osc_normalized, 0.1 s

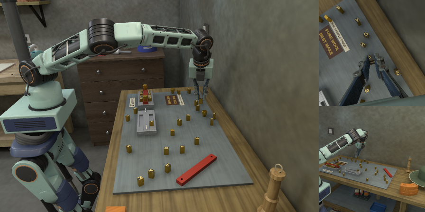R 697 23 92, 11 34 -94, 96 -29 1, 15. Base. Camera 460 -929 517, 5 90 -44, 100 -7 -3

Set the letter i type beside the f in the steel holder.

[-0.160, -0.086, 0.014, -0.009, 0.008, 0.059, 0.87, 0.000, 0.000, 0.000]
